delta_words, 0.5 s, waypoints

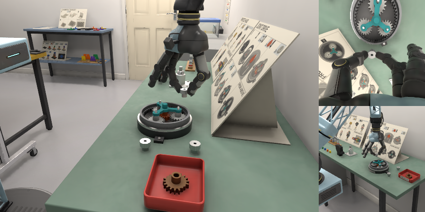R 78 219 642, 0 100 0, -78 0 63, 18, tips 0 -22 175, 30 103 173, 0 19 177, -30 103 172. Camera 313, 0 40 92, 100 -1 0

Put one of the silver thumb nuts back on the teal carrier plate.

R left 21 up 27 near 65 ccw 12 close 14t500526488i500496502m500460478r500491503
